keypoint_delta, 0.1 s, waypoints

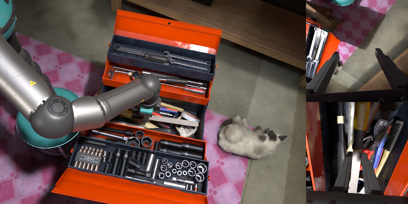R 50 796 365, 5 100 5, 13 -6 99, 19. L -123 455 807, 0 100 0, -35 0 94, 80. Camera 897, 8 88 47, 100 -9 0

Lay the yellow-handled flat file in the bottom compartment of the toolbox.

R500524501503500518498502480 L500500500
